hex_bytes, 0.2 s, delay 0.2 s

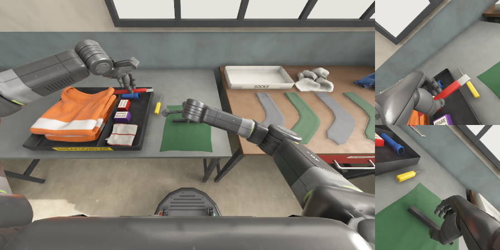R -2 514 410, 0 100 9, -9 -8 99, 36, tips 15 21 124, 21 72 125, 4 72 125, -13 73 122, -28 75 110. L -259 383 472, 0 100 0, 5 0 -100, 12, tips 15 -32 125, 21 -59 125, 4 -59 125, -13 -58 121, -28 -57 109. Base. Head 0 52. Camera 559, 0 82 57, 100 0 0

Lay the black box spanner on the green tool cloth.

78B81E7CE80081C7E5A0F80080080080080080080080080080080080080080080082480E809800800800FFF800800800800800800800800800800800800800800800800800800800800
